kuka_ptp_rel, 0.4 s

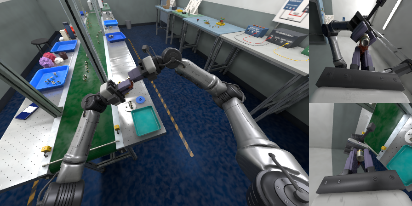R joints 68 54 -45 105 -74 55 35, 569 -205 324, 41 83 -39, 35 -54 -77, 21. L joints 62 -2 -47 67 -33 58 16, 546 -168 313, -33 -86 39, 20 33 92, 8. Torso joints 207. Base. Head -38 50. Camera 221 -48 592, 51 -40 -77, -62 -79 0

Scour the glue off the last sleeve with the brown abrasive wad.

R: PTP_REL {A1 2.86, A2 1.52, A3 -4.40, A4 -0.06, A5 2.16, A6 -2.28, A7 45.85}
R: GRIP(0.0)
L: PTP_REL {A1 -2.68, A2 -3.23, A3 4.33, A4 -2.33, A5 -4.17, A6 2.94, A7 -20.68}
L: GRIP(0.5)
